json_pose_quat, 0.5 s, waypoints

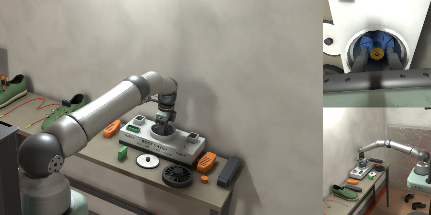R 752 -38 73, 0 0 -100, 99 13 0, 39. Base. Camera -631 -595 975, 82 34 -46, 43 -90 10
{"arm": {"position": [0.752, -0.038, 0.073], "rotation": [0.000, -0.661, -0.751, -0.003], "gripper": 0.039}, "base": [0.000, 0.000, 0.000]}

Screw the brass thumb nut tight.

{"arm": {"position": [0.753, -0.038, 0.074], "rotation": [-0.002, -0.505, -0.863, -0.001]}, "base": [0.000, 0.001, 0.000]}
